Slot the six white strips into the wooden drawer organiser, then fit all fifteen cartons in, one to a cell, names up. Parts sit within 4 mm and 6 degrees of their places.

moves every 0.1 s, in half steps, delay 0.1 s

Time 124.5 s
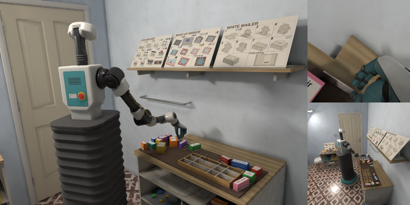C512 R542666665500600500576500565008t515535624i523558625m506558625r490540566l479539559e475596589

hold
hold
R498496498t500504500i500496500m500495500
hold
Ri500495500m500495500
Rt500504500i500495500m500496500
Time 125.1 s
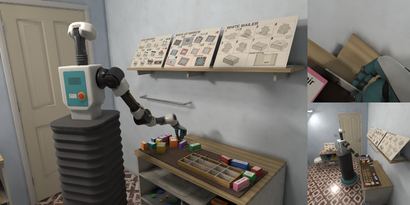C512 R542667665500600500576500565001t515538624i524555625m506554626r490540566l479539559e475596589

Rt500502499i500499499m500499499
Rt500503499m500499499r500500498l500501498
Rr500500497
Rt500504499i500498500m500497499l501501498
Rr500501498l501500498
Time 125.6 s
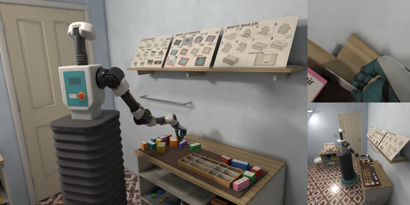C512 R542667665500600500576500565001t515538624i524554625m507554625r490540563l479540557e475596589

hold
hold
R496464497
R497434491502504500500
R503408468502512498500
